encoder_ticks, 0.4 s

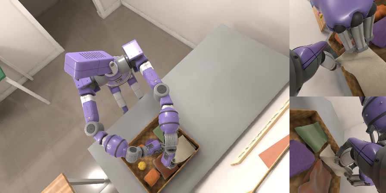R joints 110 17 -80 55 122 -55 -94, 651 48 138, 39 30 -87, -33 93 17, 1, tips 17 42 123, 20 59 126, 4 57 125, -12 51 122. L joints 116 9 -81 33 90 -59 -59, 742 79 139, 31 28 -91, -32 93 18, 2, tips 14 -40 124, 20 -57 126, 4 -57 126, -12 -51 121. Torso joints 388. Base. Camera 856 85 1311, -46 3 -89, 43 88 -19
3294,2241,1136,2675,3437,1419,978,1,17,42,123,20,59,126,4,57,125,-12,51,122,3367,2152,1132,2422,3070,1372,1374,2,14,-40,124,20,-57,126,4,-57,126,-12,-51,121,388,0,0,2048

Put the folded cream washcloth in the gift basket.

3292,2225,1129,2709,3410,1470,1035,0,18,58,116,20,44,120,4,51,123,-12,51,122,3364,2205,1136,2481,3063,1358,1370,0,17,-64,113,20,-40,119,5,-48,122,-12,-51,122,388,0,0,2048
